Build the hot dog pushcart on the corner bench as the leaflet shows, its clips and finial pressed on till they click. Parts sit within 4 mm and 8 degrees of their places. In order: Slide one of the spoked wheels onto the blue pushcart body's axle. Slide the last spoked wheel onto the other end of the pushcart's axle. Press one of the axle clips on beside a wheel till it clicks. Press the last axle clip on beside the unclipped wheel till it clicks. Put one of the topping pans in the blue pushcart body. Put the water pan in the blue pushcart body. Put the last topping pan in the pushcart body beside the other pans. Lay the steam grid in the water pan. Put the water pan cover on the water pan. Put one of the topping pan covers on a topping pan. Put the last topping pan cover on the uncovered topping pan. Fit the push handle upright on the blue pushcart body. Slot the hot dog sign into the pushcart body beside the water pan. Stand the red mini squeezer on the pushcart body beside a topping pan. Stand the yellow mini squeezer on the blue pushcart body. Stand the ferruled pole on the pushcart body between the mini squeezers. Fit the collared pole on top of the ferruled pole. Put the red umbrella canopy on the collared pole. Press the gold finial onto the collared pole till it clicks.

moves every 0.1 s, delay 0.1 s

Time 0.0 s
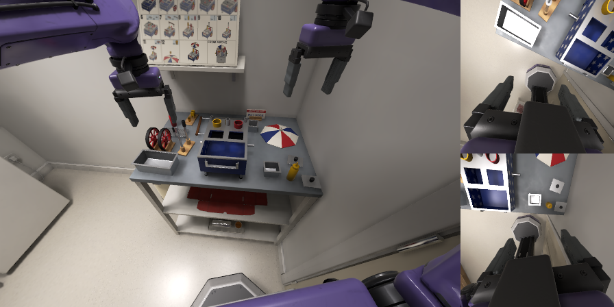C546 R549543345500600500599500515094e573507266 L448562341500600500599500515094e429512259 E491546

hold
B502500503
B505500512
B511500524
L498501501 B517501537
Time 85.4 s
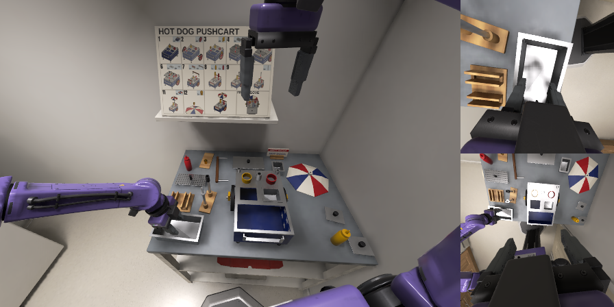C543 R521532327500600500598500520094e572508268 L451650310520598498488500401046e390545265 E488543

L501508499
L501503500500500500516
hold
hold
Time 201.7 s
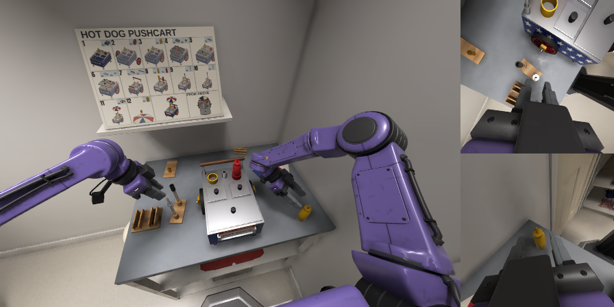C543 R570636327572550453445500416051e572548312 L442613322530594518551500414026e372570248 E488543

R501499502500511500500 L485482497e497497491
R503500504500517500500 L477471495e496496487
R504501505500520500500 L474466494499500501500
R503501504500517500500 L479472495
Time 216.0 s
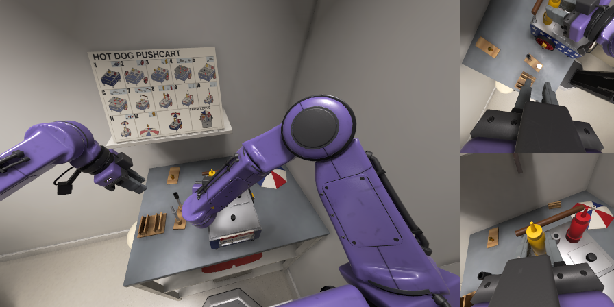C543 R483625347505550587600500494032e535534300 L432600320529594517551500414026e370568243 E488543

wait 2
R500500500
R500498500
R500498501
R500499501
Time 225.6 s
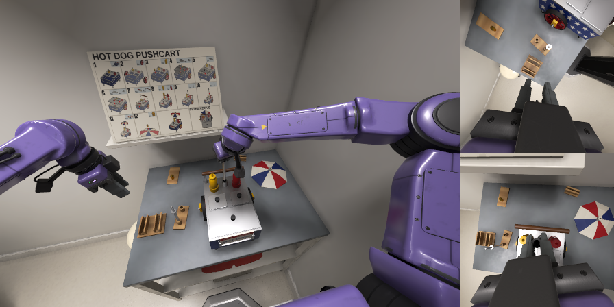C543 R494602352477587544589500545016e584535301 L419602317515598509551500414026e370566241 E488543

hold
hold
R500502500
R500505499
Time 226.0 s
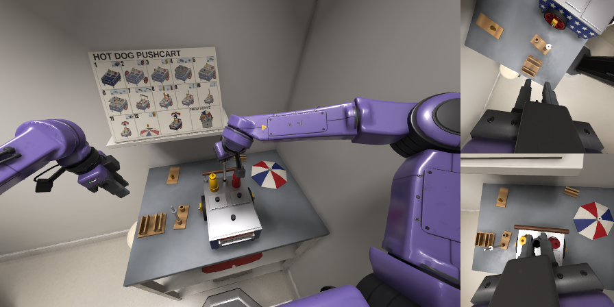C543 R495602353478587545589500545016e584535301 L419602318515598509551500414026e370566241 E488543

R500506498
R501507499
R501506500
R501507500
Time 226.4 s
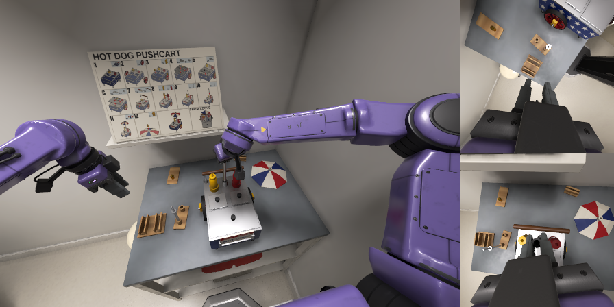C543 R495604352477587545589500545016e584536302 L419602318515598509551500414026e370566241 E488543

R500507500
R500507500
R500506499
R500506499
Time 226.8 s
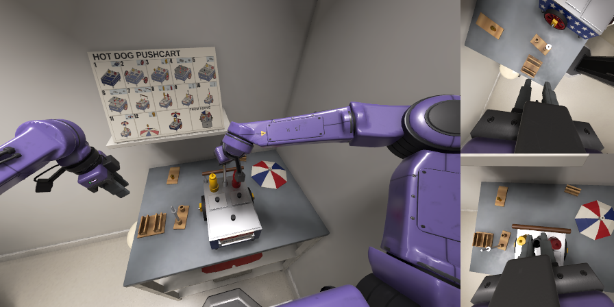C543 R495607353477586545589500545016e584536302 L419602318515598509551500414026e370566241 E488543

R500507499
R501507500
R501507500
R501507500
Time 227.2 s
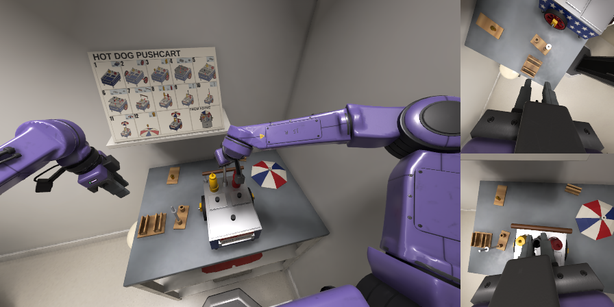C543 R495609353477586545589500545016e583537303 L419602318515598509551500414026e370566241 E488543

R500507499
R500506499
R500506499
R500506500
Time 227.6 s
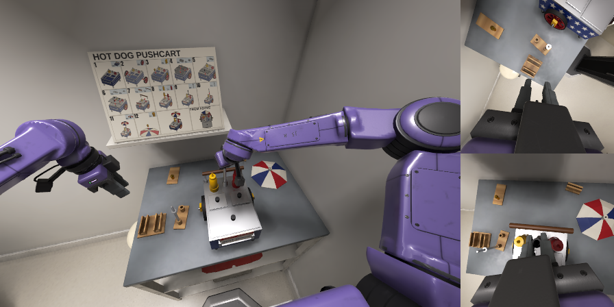C543 R495612353477586545589500545016e583538304 L419602318515598509551500414026e370566241 E488543

hold
hold
R501501500499500500510 L500502502500499500510
R501501500499500500506 L501514516502494498500
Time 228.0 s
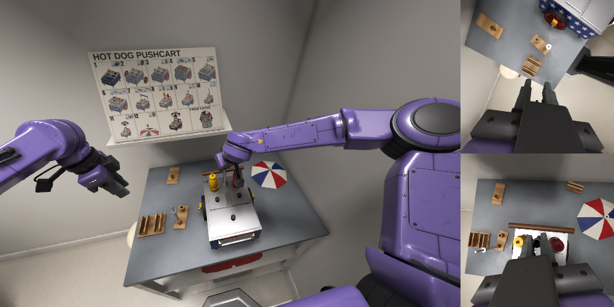C543 R495613353477586545589500545016e583538304 L419602318515598509551500414026e370566241 E488543

R501498499 L501528532505489497500
R502484496 L501538543507485495500e504516517
R503468493 L500542546508483495500
R500456490 L500542546508482495500
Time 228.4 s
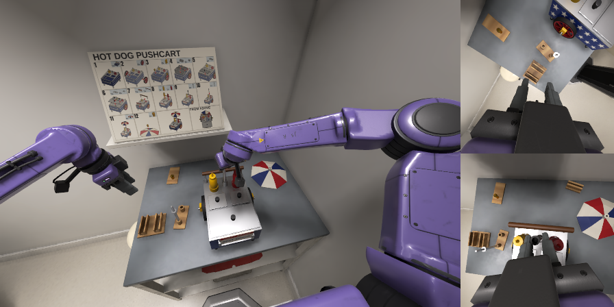C543 R495612352477587544589500545022e583538303 L419610327517597515560502420036e371569245 E488543

R494455487500499499500 L500541546509482495500
R476467481498496498500 L500540546509483495500
R458482475496492497500 L500541547509483495500e510519519
R445494471495490497500 L499541547509483495500e511520521
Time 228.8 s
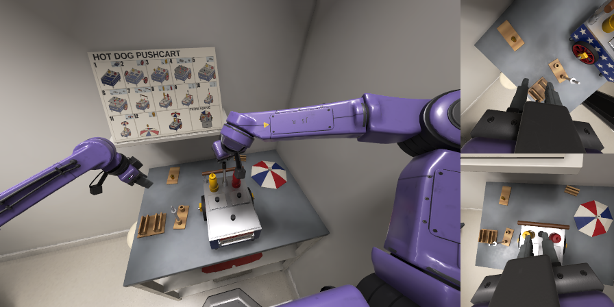C543 R493597348477587544589500547022e583532300 L419625343518594527576504435036e373574253 E488543

R441500469496490497504 L498542547509482494500e513521522
R442507468496490497500 L499541547510482494500e515519523
R445514468496490497500 L500540546510482495500e518520525
R450526471496491498500 L500540546509482495500e521522525
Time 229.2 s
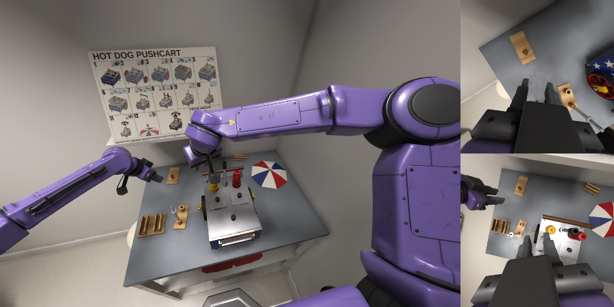C543 R473596337477590536582499557026e567530302 L420640360518590540588504453036e379581260 E488543

R455536475496492498500 L499541546509482495500e524523526
R461547479496492498500 L499541547509482495500e528525525
R466553482497493499500 L499539544509484495500
R471557483497493499500 L499526530506489497500
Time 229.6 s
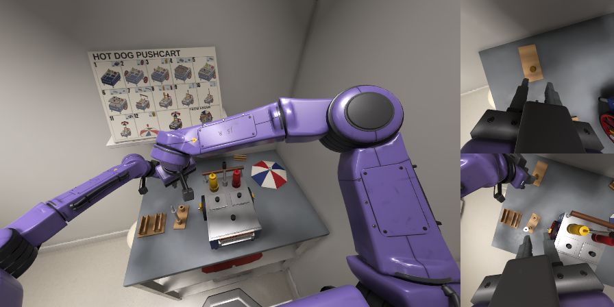C543 R456608327477593528576499565026e549535305 L419655377513584552596502474036e387589270 E488543

R475555485498494499500
R483538489 L499502503502497500500
R492518494500498500500
L500499500
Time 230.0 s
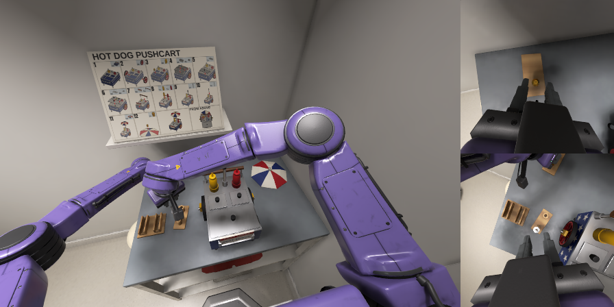C543 R446626322477594524571500571026e537544307 L419661384510581557599500483036e393593274 E488543

hold
R501500501
hold
hold
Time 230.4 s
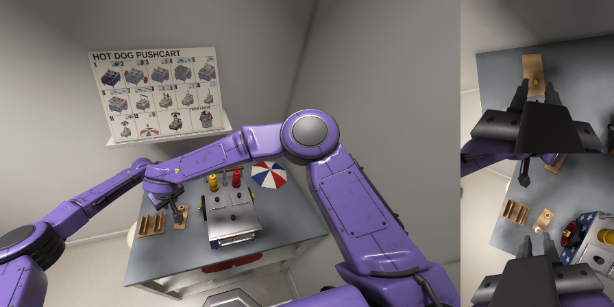C543 R446627322476594524570500571026e537545308 L419661384509581558599500484036e392593274 E488543

hold
R500500500
L500500499
hold
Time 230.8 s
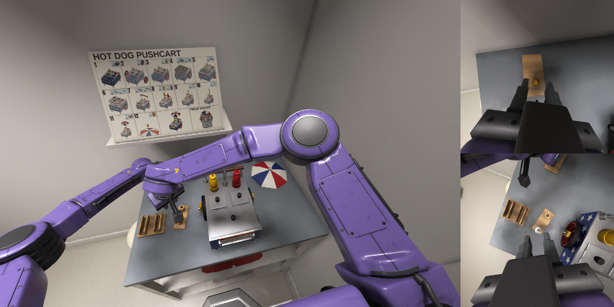C543 R446627322476594524570500571026e537545308 L419661384510581558599500484036e393593274 E488543

hold
hold
R499512502
R498525504500499500500
R497532504
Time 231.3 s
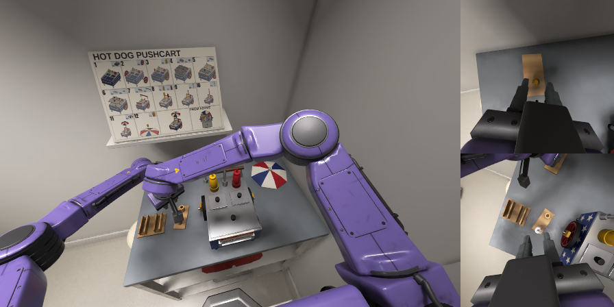C543 R445628322476594524570500571026e537546308 L419661384510581558599500484036e392593274 E488543

R497530504 L500500501
R497525503
R497521502 L500499500
R498517501
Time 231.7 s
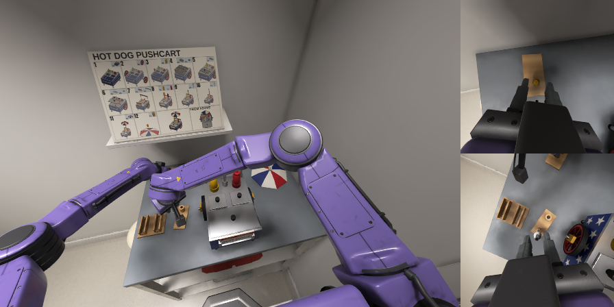C543 R444639323476594523570500572026e534552309 L419661384509581558599500484036e393593274 E488543

R499513501
hold
R500503501
hold
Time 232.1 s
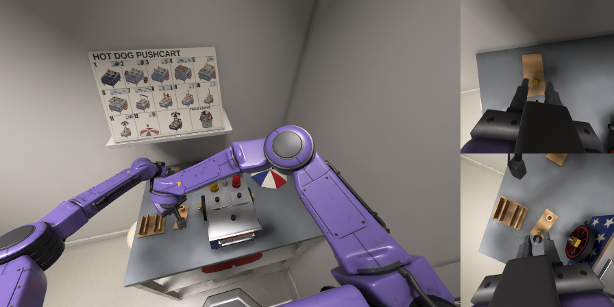C543 R444644324476594524570500572026e532555310 L419661384510581558599500484036e393593274 E488543

R500500500500500501474
hold
hold
hold
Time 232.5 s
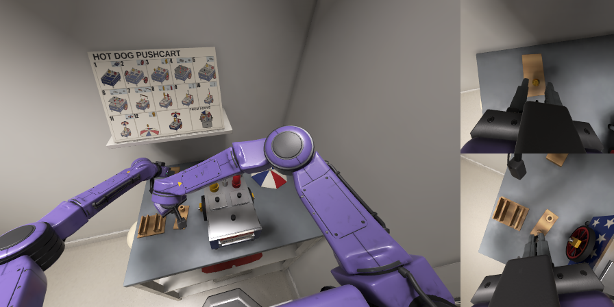C543 R444645324475594524570500572007e532555310 L419661384509581558599500484036e393593274 E488543

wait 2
R500489499
R500479499
R501470500500501500500
R503467502500502499500
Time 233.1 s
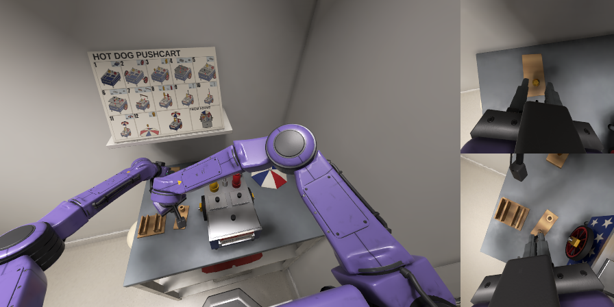C543 R444641324475594524570501572007e533553310 L419661384510581558599500484036e393593274 E488543

R508460505500505499500
R513453508500508500500
R517446509500510500500
R519443511500512500500
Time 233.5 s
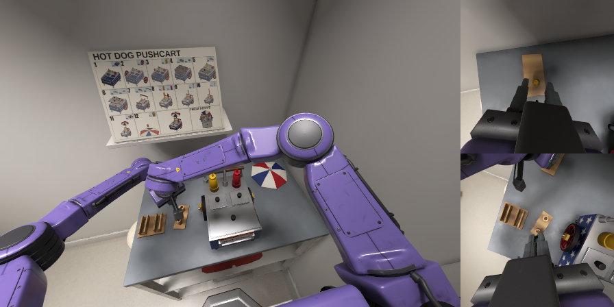C543 R446628325477594525574500568007e537546308 L419661384510581558599500484036e393593274 E488543

R519441511500512500500
R520442511500513499500
R522444513500513499500e518472485
R526446515500513499500
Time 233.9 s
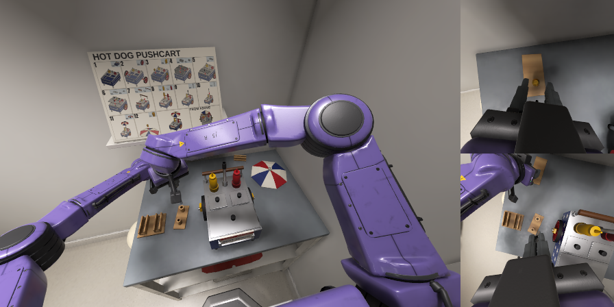C543 R453607329480594528583500556007e545536305 L419661384510581558599500484036e392593274 E488543

R532450519500516500500
R539455521500518500500
R545463525500521500500
R549469527500522499500
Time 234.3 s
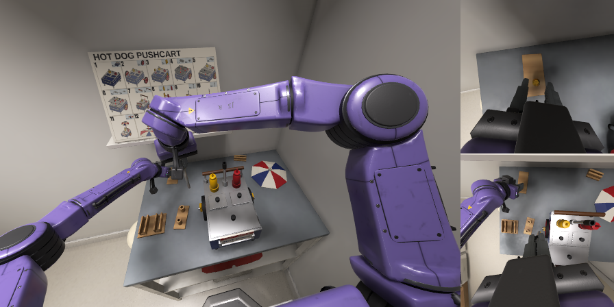C543 R464589335486594531592500540007e553528300 L419661384510581558599500484036e393593274 E488543

R551475529500523499500
R552477529500522499500
R553478530500522500500
R551479528500521500500
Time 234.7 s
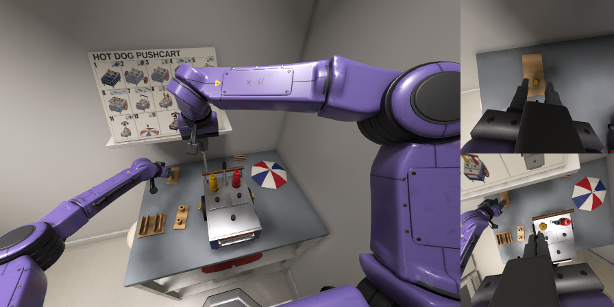C543 R481579345495594534599500514007e563524297 L419661384510581558599500484036e393593274 E488543

R536485519500515499500
hold
hold
R499500501
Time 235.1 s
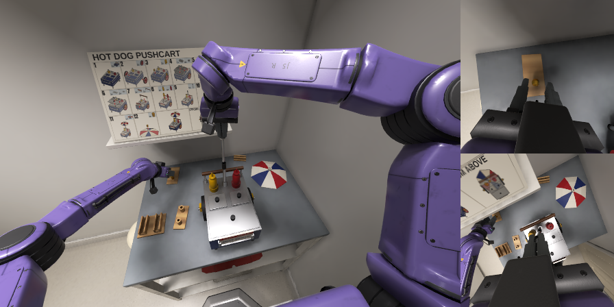C543 R495573352502594533600500495007e568523295 L418661384509581558599500484036e392593274 E488543

hold
hold
R501503500
R500505500501500501500
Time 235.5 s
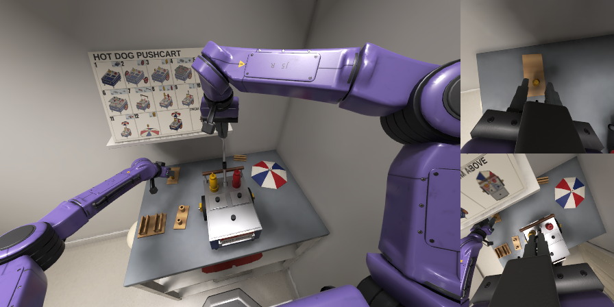C543 R495573352503594534600499494007e568523295 L419661384510581558599500484036e393593274 E488543

R500507500
R500506500
R500506500
R500506500
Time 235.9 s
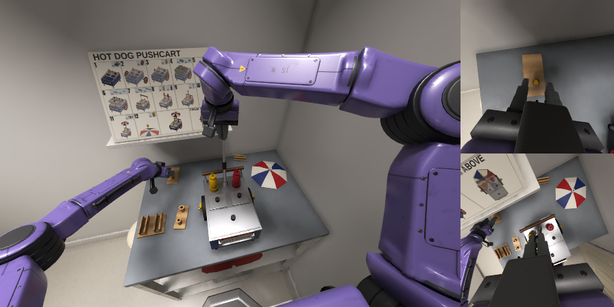C543 R495575353502594535600500494007e569523295 L419661384510581558599500484036e393593274 E488543

R500507499
R500507499
R500507500
R500506500
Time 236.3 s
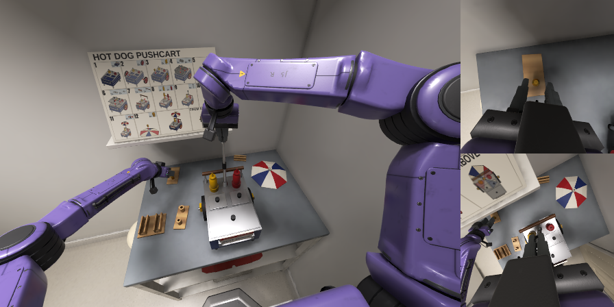C543 R495578352502594534600500494007e569524296 L419661384509581558599500484036e393593274 E488543

R500506500
R500507500
R501507500
R501507500
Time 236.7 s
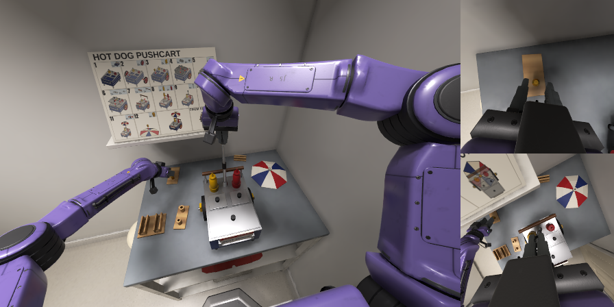C543 R495580353502594534600500494007e569525297 L419661384509581558599500484036e393593274 E488543

R500506500
R500505499
hold
hold
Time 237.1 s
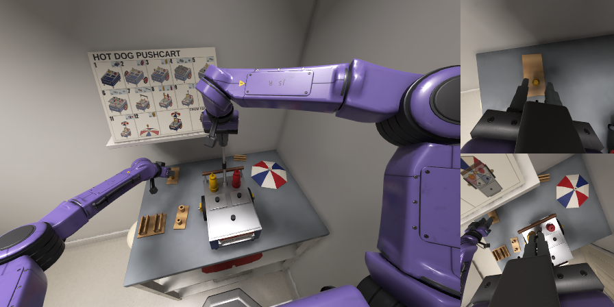C543 R495582353502594535600500494007e569525297 L419661384509581558599500484036e393593274 E488543

hold
hold
R500500501
hold
R500500500
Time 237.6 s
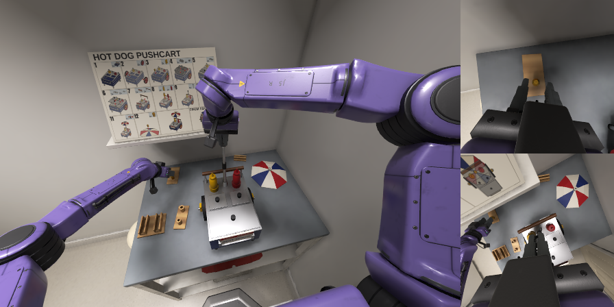C543 R495582352502594535600500494007e570525297 L419661384509581558599500484036e393593274 E488543

hold
R500500500
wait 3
R500500500500500500510
R500500500500500500506
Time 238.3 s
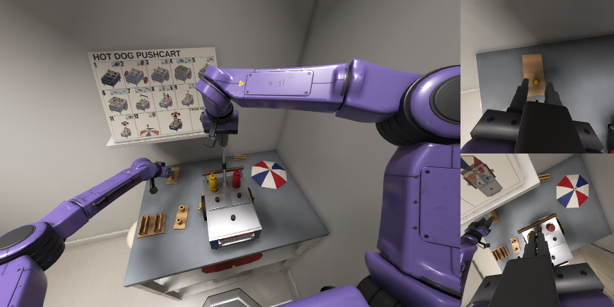C543 R495582353502594534600500494007e569525297 L419661384509581558599500484036e393593274 E488543

R500499500
R500487497
R500471495
R502458495
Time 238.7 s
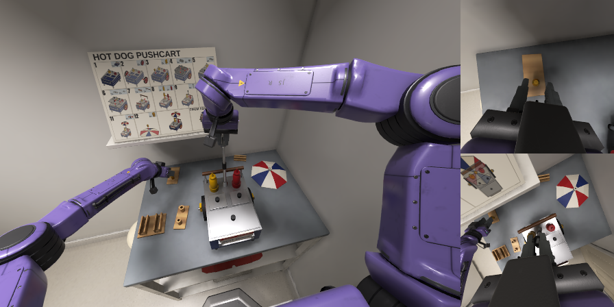C543 R495581352502594534600500494013e569525297 L419661384509581558599500484036e393593274 E488543

R507455499499501500500
R521464511499507500500
R536478526498513501500
R548491536497517501500
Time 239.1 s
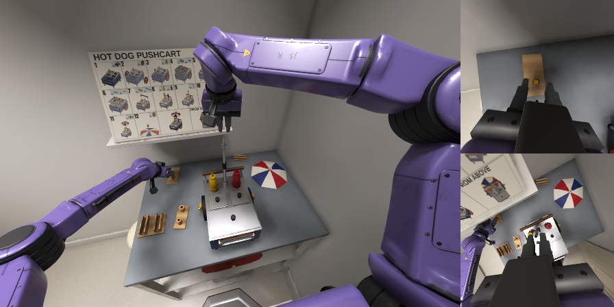C543 R498566353502594534600500492013e569521293 L419661384510581558599500484036e393593275 E488543

R553498540497518501524
R554500540498517501500
R553501538498517501500
R552504538498517501500
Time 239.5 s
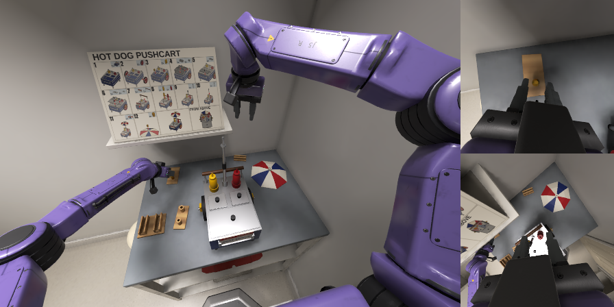C543 R515564365507595529596501471037e573523294 L419661384509581558599500484036e392593274 E488543

R551510537498518501500
R547522535498517501500
R541535530498515500500
R532548523499513500500
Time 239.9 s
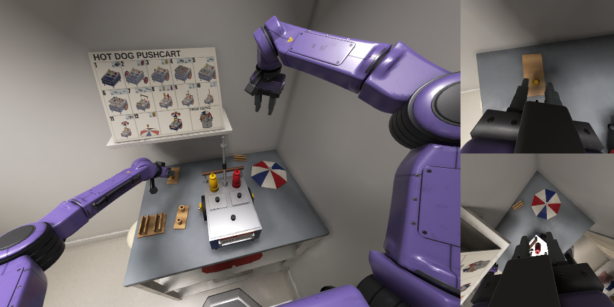C543 R534567379511596524587502451037e576527298 L419661384509581558599500484036e393593274 E488543

R524556517499510500500
R517561512499509501500
R514563510499508501500
R513563509500508501500
